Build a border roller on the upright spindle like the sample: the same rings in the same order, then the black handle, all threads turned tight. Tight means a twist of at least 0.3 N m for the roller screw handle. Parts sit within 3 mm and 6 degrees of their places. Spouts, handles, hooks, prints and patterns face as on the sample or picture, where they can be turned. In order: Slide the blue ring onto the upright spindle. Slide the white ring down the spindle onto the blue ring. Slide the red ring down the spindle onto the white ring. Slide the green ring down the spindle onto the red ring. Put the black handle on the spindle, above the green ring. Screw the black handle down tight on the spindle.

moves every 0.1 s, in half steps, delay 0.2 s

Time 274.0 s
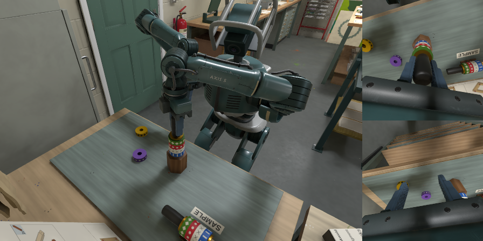C539 R499612423485597479581500441066e463551495 L499604371501600499533499406031e571566364

L500502500503612501500
L501502502503612501500e495516491
L501502502502610499500e499504498
L501502502502610499500e500500500
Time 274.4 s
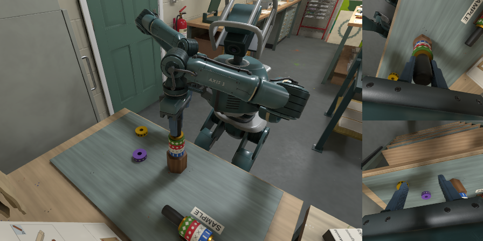C539 R499612423485597479581500442066e463552495 L499604371501600499452500412031e570570362

L501502502502614499500
L501502502502614499500e500500500
L501502502502612499500e501496502
L501502502502612499500e500502500
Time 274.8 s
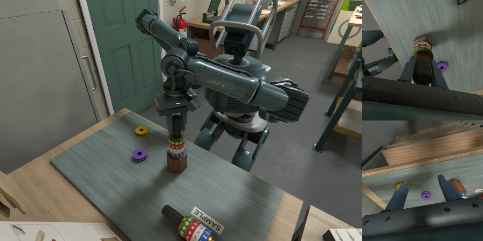C539 R499612423485597479581500441066e463552495 L499604371501600499403500476031e569571361

L501502502502610499500e500498500
L501502502502612499500
L503502501502612499500e495510496
L503502501502606499500
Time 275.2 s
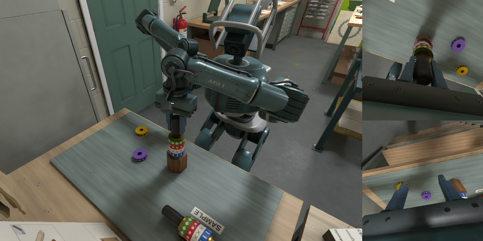C539 R499612423485597479581500441066e463551495 L499604371501600500416501555031e570571361

L503502501502566499500
L503502501502524499500
L503502501502504499500
hold
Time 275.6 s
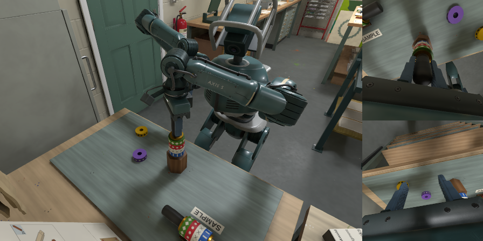C539 R499612423485597479581500441066e463552495 L499604371501600500471501596031e569573360

hold
L503502501502496499511
L503500501502486499500
L503500501502452499500e505490504
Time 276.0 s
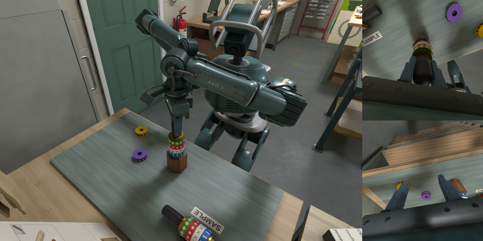C539 R499612423485597479581500441066e463551495 L499604371501600500473500596031e569573360

L500500500500414500500
L498500501499396498500
L498500501499390498500e505482509
L500500500500388500500
